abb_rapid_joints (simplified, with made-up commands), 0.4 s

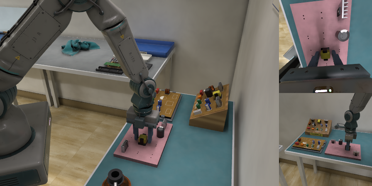R joints 8 40 10 118 -17 24 -39, 502 2 37, 0 0 -100, 81 -59 0, 42. Torso joints 489. Camera 307 -649 616, 24 84 -49, 96 -28 -2
MoveAbsJ [8.1,40.0,10.1,117.7,-16.6,23.6,-39.0], v10, fine, tool0;
g_MoveTo 42.5;
Set_torso [489.1];

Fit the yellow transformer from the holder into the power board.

MoveAbsJ [8.0,40.3,10.0,117.7,-16.6,23.3,-38.9], v10, fine, tool0;
g_MoveTo 2.5;
